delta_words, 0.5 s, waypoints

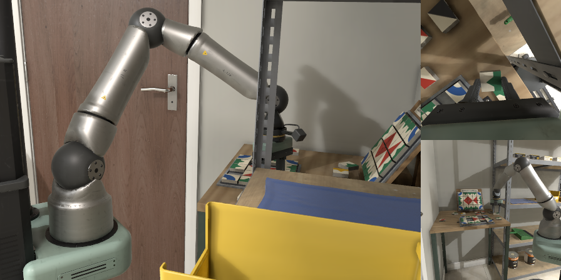R 178 392 1006, 6 100 -6, -73 1 -68, 47. Base. Camera 443, 1 27 96, 100 -3 0

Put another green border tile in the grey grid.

R left 58 up 7 away 125 cw 39 tipleft 1 close 10 B500500500
